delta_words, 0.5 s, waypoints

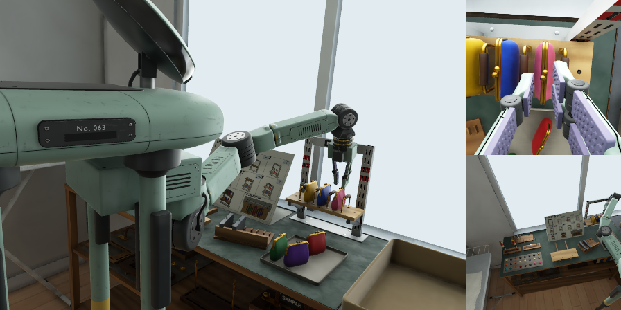R 405 350 1207, 16 95 25, 82 2 -58, 19. Base. Camera 1354, 1 23 97, 100 -6 0

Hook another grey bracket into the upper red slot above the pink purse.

R left 35 up 34 near 10 tipnear 3 cw 17 tipleft 3 open 15 B500500500
